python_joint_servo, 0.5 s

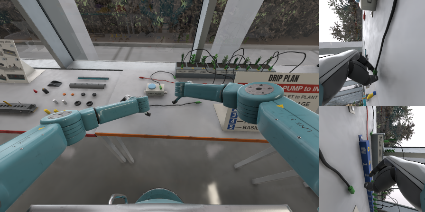R joints 83 11 -109 55 28 -74 56, 670 -228 58, 8 -70 -70, 100 4 8, 11, tips 15 28 125, 16 65 125, 7 43 74. L joints 65 14 -86 68 7 -98 57, 580 227 20, -8 71 -70, -98 -19 -8, 3, tips 13 -34 124, 16 -58 126, 7 -45 66. Torso joints 301. Base. Head 0 50. Camera 148 0 552, 64 0 -77, 0 -100 0
right.servo_j([1.456, 0.185, -1.906, 0.966, 0.480, -1.291, 0.970])
right.gripper.move(0.011)
right.move_thumb(0.015, 0.028, 0.125)
right.move_index(0.016, 0.065, 0.125)
right.move_middle(0.007, 0.043, 0.074)
left.servo_j([1.142, 0.250, -1.495, 1.189, 0.121, -1.703, 0.991])
left.gripper.move(0.003)
left.move_thumb(0.013, -0.034, 0.124)
left.move_index(0.016, -0.058, 0.126)
left.move_middle(0.007, -0.045, 0.066)
torso.move(0.301)
base.move(0.000, 0.000, 0.000)
head.move(0.000, 0.871)

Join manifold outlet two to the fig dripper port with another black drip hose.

right.servo_j([1.471, 0.240, -1.963, 1.086, 0.477, -1.307, 1.036])
right.move_thumb(0.015, 0.028, 0.124)
right.move_index(0.015, 0.065, 0.125)
left.servo_j([1.134, 0.241, -1.499, 1.166, 0.116, -1.689, 0.998])
left.gripper.move(0.000)
left.move_thumb(0.014, -0.040, 0.122)
left.move_index(0.017, -0.052, 0.124)
